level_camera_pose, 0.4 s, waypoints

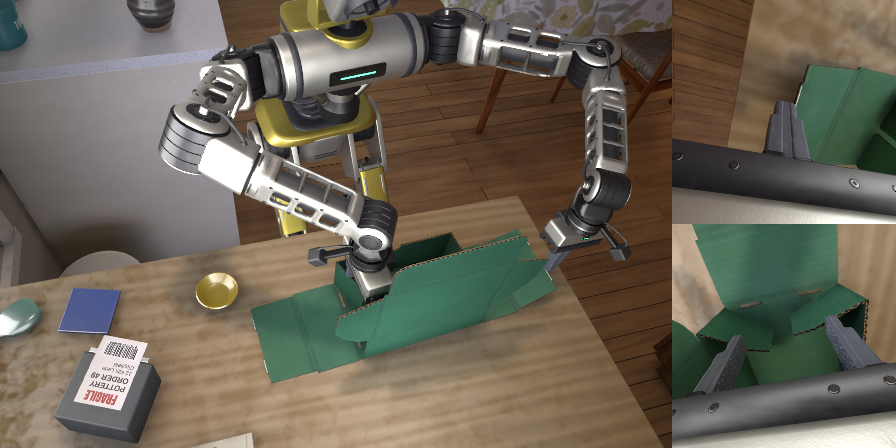R 96 862 481, 0 100 0, -34 0 94, 85. L 480 901 582, -12 99 -10, -93 -14 -33, 0. Base. Camera 952, 5 81 59, 100 -6 0
R524715370500600500466500594085 L620725395488599490407486467000 B500500500

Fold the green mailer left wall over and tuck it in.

R524718371500600500466500594085 L613717393461590481415457470000
